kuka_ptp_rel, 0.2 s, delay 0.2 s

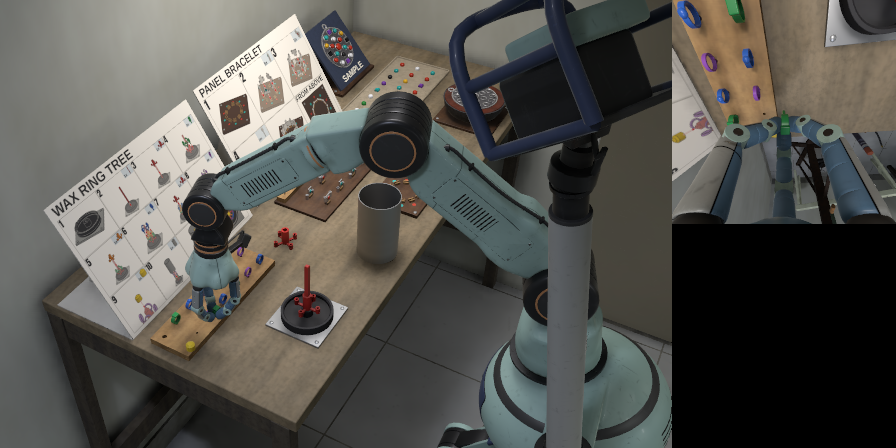R joints -14 34 82 2 53 -126, 544 153 79, 2 7 -100, -75 66 3, 3, tips 0 -9 146, 8 5 147, -9 5 146. Torso joints 228. Base. Camera -63 1022 1186, 29 -70 -65, -92 -39 1

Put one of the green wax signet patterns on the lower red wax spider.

PTP_REL {A1 0.65, A2 -5.74, A3 9.49, A4 -1.34, A5 -3.23, A6 6.44}
GRIP(0.9)
